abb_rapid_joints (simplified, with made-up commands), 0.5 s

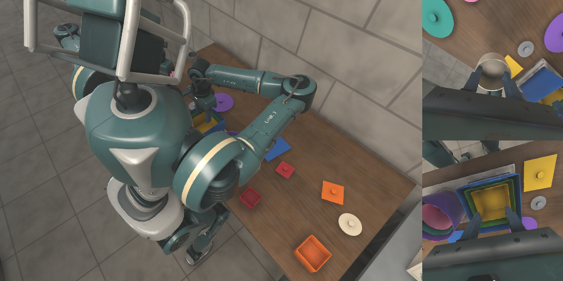R joints 95 4 -95 113 -88 84 -63, 287 57 136, 1 0 -100, 16 99 0, 53. L joints 86 83 -86 138 -90 91 -109, 296 300 145, 1 0 -100, 27 -96 0, 46. Torso joints 377. Base. Camera -113 -370 811, 40 39 -83, 67 -74 -2
T_ROB_R: MoveAbsJ [94.8,4.4,-95.3,112.8,-87.8,83.9,-62.7], v10, fine, tool0;
T_ROB_R: g_MoveTo 52.8;
T_ROB_L: MoveAbsJ [86.4,83.0,-85.9,138.3,-90.3,90.7,-109.3], v10, fine, tool0;
T_ROB_L: g_MoveTo 45.8;
Set_torso [377.4];
Set_base [0.0,0.0,0.0];

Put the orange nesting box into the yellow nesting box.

T_ROB_R: MoveAbsJ [96.3,22.0,-94.8,123.1,-86.6,85.2,-56.7], v200, fine, tool0;
T_ROB_R: g_MoveTo 30.8;
T_ROB_L: MoveAbsJ [89.6,53.4,-83.1,135.4,-85.9,95.0,-90.3], v300, fine, tool0;
T_ROB_L: g_MoveTo 47.1;
Set_torso [378.3];
Set_base [-0.1,-0.2,0.0];
